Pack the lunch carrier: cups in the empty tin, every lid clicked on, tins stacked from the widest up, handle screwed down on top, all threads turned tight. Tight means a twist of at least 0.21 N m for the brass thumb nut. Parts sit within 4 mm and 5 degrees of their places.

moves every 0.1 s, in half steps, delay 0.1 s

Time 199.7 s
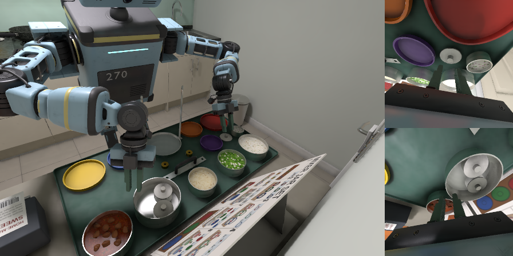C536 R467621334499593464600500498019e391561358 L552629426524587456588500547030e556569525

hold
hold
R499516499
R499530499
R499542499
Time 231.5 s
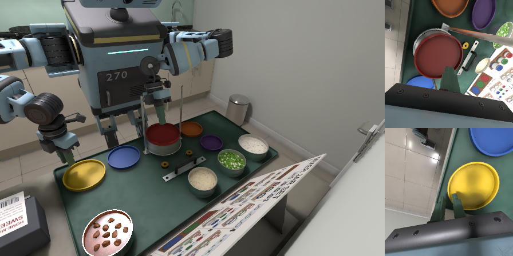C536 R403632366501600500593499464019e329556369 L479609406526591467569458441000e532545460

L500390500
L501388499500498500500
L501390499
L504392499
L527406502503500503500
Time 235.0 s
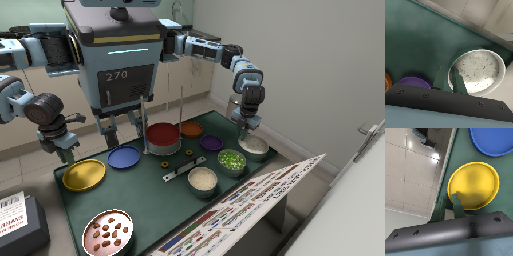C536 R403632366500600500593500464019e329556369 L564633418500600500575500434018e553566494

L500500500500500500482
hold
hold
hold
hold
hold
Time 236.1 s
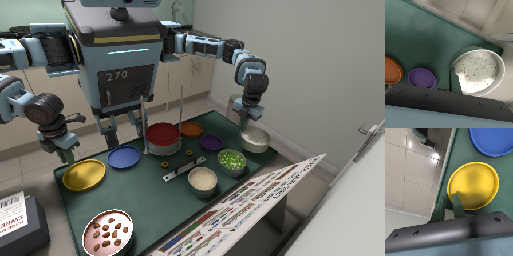C536 R403632366500600500593500464019e329556369 L562618418500600500575500434002e554560495

L434410497
L424418499500500500500e496460499
L421420499e493458493
L419420497e490458487
L419420497e489460486
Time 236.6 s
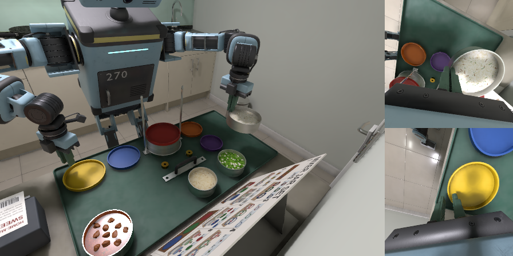C536 R403632366501600500593500464019e329556369 L543595418500600501575501434002e553550495

L421422496e486458483
L421420496
L419420497
L421420499
L422420497497500500500
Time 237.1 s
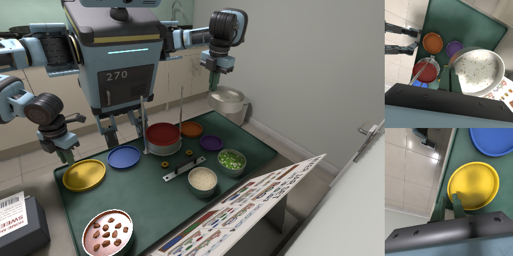C536 R403632366500600500593500464019e329556369 L522574418500600501575501434002e549538489

L419422497e465438475
L414430497e459428481
L408438497e457438475
L401454498e457454467
L398472498e458468463
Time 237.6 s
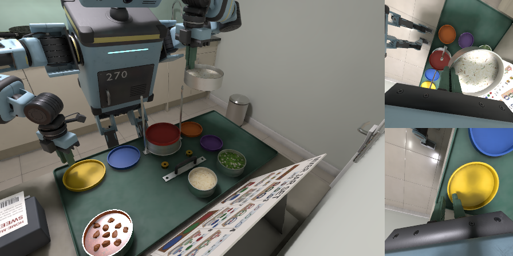C536 R403632366501600500593499464019e329556369 L498556418500600500575500434002e539523482

L400484497e455470462
L405494497e458476465
L422498500e464480471
L439500500e469482480
L452508499e476492481
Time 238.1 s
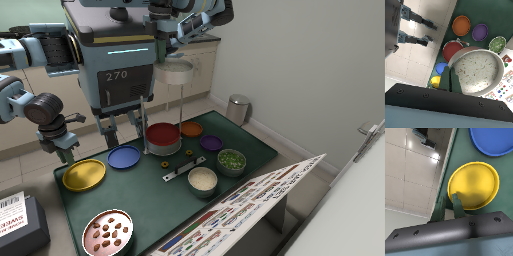C536 R403632366501600500593499464019e329556369 L474554418500600501575501433002e528516472

L460526499e485502481
L476556498e500518483
L492586500e514532486
L501606501e524554482
L501606501
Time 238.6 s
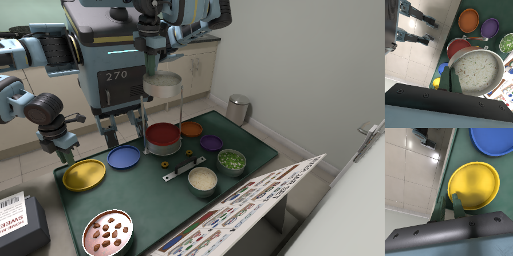C536 R403632366501600500593499464019e329556369 L467569417500600500575501434002e526519467

L501608501
L500606500
L500606503e509550483
L500604503e503544483
L501586501e504540487
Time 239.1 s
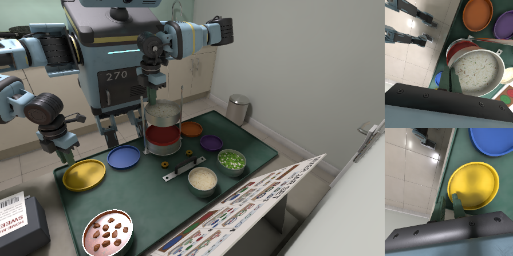C536 R403632366501600500593499464019e329556369 L467598417500600500575501434002e531535462

L500564500e500530489
L499532501e499516493
L499508501e499500499
hold
L501496499
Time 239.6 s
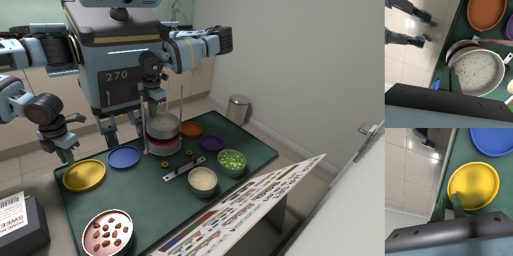C536 R403632366501600500593499464019e329556369 L467610418500600500575500434002e531542459

L501500499
L500510500497500497500
L500522500497500494500
L501526501
L501524501
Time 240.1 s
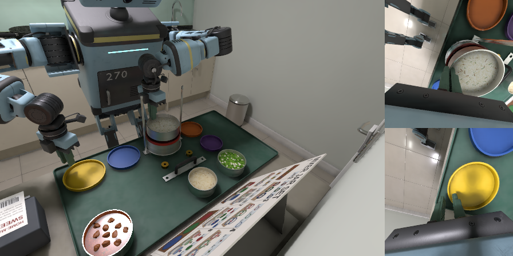C536 R403632366500600500593500464019e329556369 L467614417502600500575498434002e531543459

L501520501
L500514500497500497500
L500506500
hold
hold
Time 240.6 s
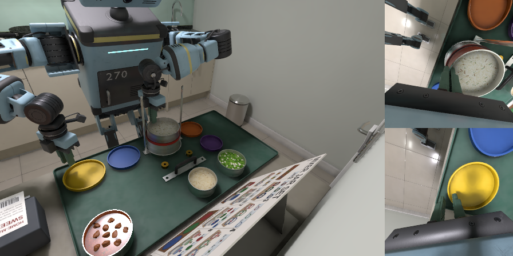C536 R403632366501600500593499464019e329556369 L467618417502600499575497434002e530545458

R499516499
R499530499
R499534499
R501530499
R500520500e501516499
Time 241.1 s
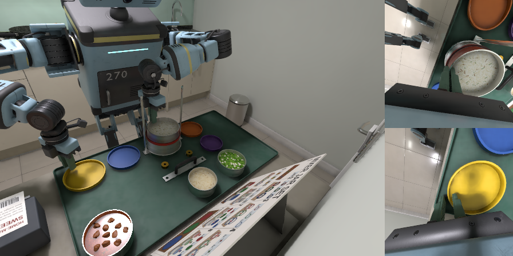C536 R403638365500600500593500464019e330557368 L467618417502600499575497434002e530545458

R500508500
hold
hold
R500500500500500500482 L500504500501500501516
hold
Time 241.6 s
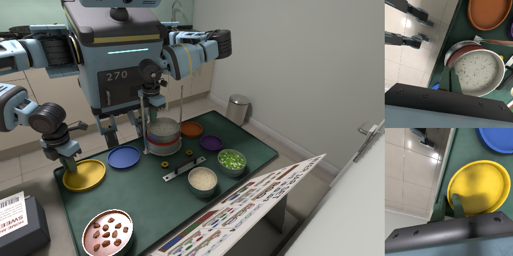C536 R403640365500600500593500464019e330559368 L467618417502600499575498434003e530545458

hold
hold
hold
hold
R500468500 L500476500
R500432500 L501452499e500470508
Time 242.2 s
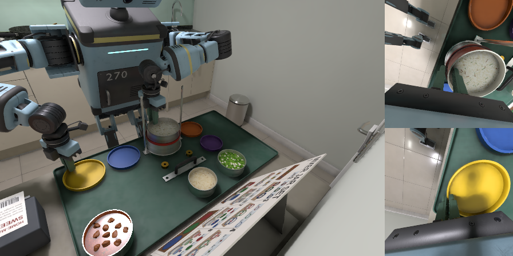C536 R403640365500600500593500464004e330559368 L467618418502600499575498434018e531546458

R500408500 L501430499e498456513
R499400499 L499418499e496454513
R499394499 L499404499e497450517
R500394500 L501394499e494448517
R500394500499500501500e500480503 L501386499e491446520
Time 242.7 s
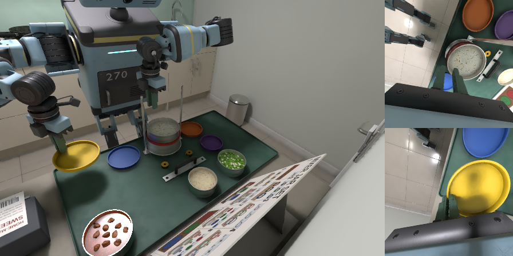C536 R403613365501600500593499464004e326554371 L467596417502600499575498434018e530535461

R500396500e506472500 L503388497e490448521
R500398500 L524402491500498500500
R500394497 L548420481
R501396499 L578458472
R503398497 L597492465
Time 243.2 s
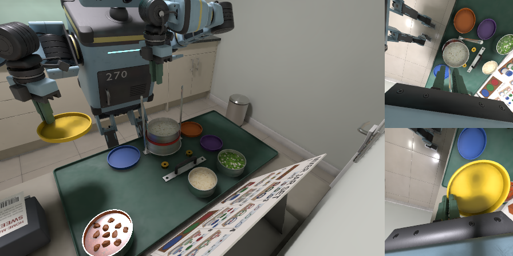C536 R403585365501600500593499464004e327547371 L474570415501600499575498434018e530524467

R501408499e518462499 L604522464
R501418499501502501500e517460500 L600540465e529534519
R501436501499504501500 L591558468e528538512
R508454506499506501500 L583568470500502500500e523542506
R532476522500506500500 L578578472e521546505
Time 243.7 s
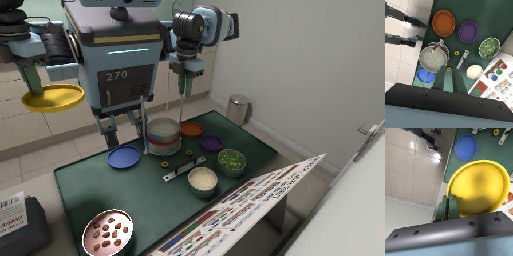C536 R403563366500600500593500462004e331537371 L500579405501600500575499434018e538532472

R557490539500506500500 L577580473
R574498554500504500500 L575584474
R584498561501504499500e572452488 L573578474
R587502564501504499500e579450493 L574582476
R588502562e585454496 L574582476
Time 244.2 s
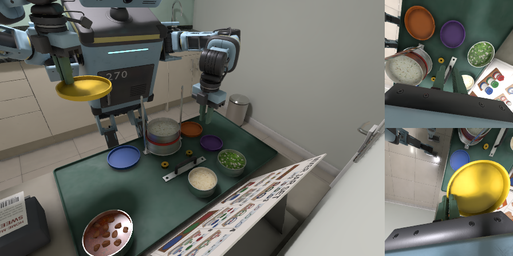C536 R421560378499600500591501458004e345527368 L520601398500600500575500434018e542545472

R588502562501504499500e589458500 L573584474
R588500562e592460506 L568580473500500500500
R588500562499504499500e595464512 L551572481
R585500562499504499500e594468517 L531558489
R577498556e587472521 L514532495
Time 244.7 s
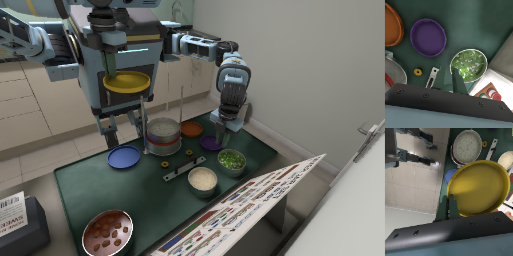C536 R445561395499600500589500455004e370516369 L537622392499600500575501434018e542557469

R567498549501502499500e573478521
R553502538501502499500
R541502528
R535500525499502499500
R535500525
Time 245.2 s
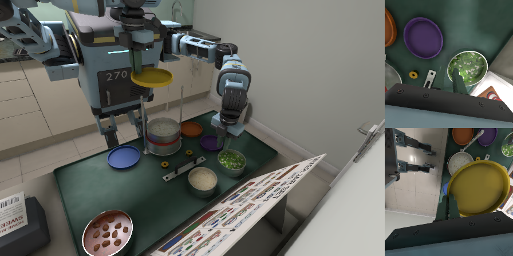C536 R460561406500600500588500453004e389511374 L538625391500600500575500434018e541560468

R535500525500502500500
R534502523501502499500
R527516519
R518530513500502500500e520502506
R507544507500502500500
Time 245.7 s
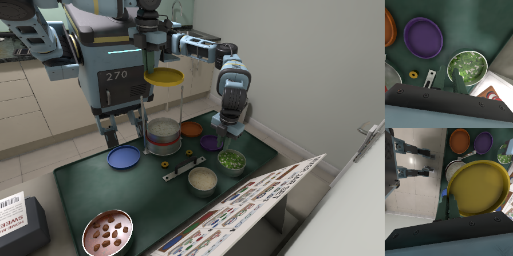C536 R468563412500600500588500452004e398510378 L538625391500600500575500434018e541559468

R501550501
R499552499500502500500
R500550500
R500552500500502500500
R500552500e507514493
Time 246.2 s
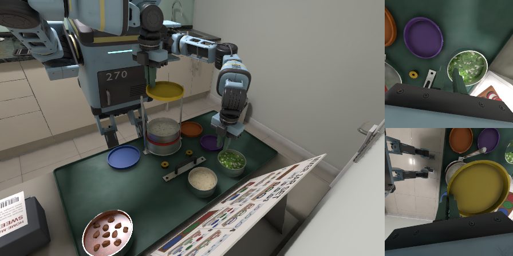C536 R469577413500600500587500450004e401514376 L538625391500600500575500434018e541559468

R499552501501502499500e507516493
R500550500e509516494
R500552500500502500500
R500552500
R499552501499502499500
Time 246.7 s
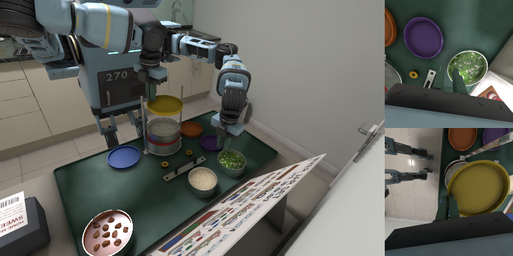C536 R469591413500600500586501449004e404519374 L538625391500600500575500434018e541560468

R500550500
R500546500
R500542500
R500534500
R500526500
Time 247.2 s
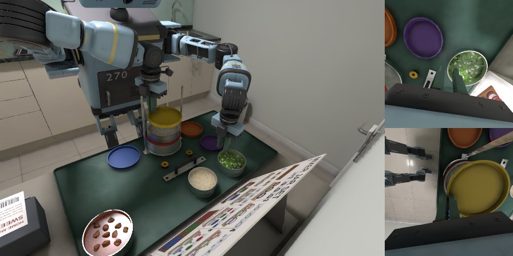C536 R469604413500600500585500448004e407524372 L538625391500600500575500434018e541560468

R500516500
hold
hold
hold
R496510504
R493522510501500499500e503502500
